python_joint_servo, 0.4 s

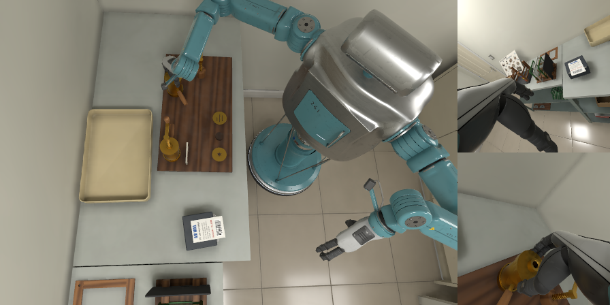R joints 88 74 -91 105 57 -105 130, 422 -511 116, 0 0 -100, -19 -98 0, 61, tips 14 8 125, 21 84 125, 4 84 125. L joints 128 69 -90 126 84 -86 57, 440 280 338, 0 0 -100, -100 0 0, 96, tips 15 12 123, 21 -106 124, 4 -106 125. Torso joints 297. Base. Camera 725 49 1142, -25 -17 -95, -76 65 9
right.servo_j([1.538, 1.297, -1.584, 1.829, 0.997, -1.840, 2.269])
right.gripper.move(0.061)
right.move_thumb(0.014, 0.008, 0.125)
right.move_index(0.021, 0.084, 0.125)
right.move_middle(0.004, 0.084, 0.125)
left.servo_j([2.241, 1.203, -1.577, 2.197, 1.474, -1.506, 0.998])
left.gripper.move(0.096)
left.move_thumb(0.015, 0.012, 0.123)
left.move_index(0.021, -0.106, 0.124)
left.move_middle(0.004, -0.106, 0.125)
torso.move(0.297)
base.move(0.000, 0.000, 0.000)

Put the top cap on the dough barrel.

right.servo_j([1.541, 1.131, -1.569, 1.494, 1.257, -2.016, 2.716])
right.gripper.move(0.046)
right.move_thumb(0.018, 0.045, 0.117)
right.move_index(0.020, 0.062, 0.122)
right.move_middle(0.005, 0.071, 0.123)
left.servo_j([2.239, 1.200, -1.578, 2.195, 1.473, -1.505, 0.999])
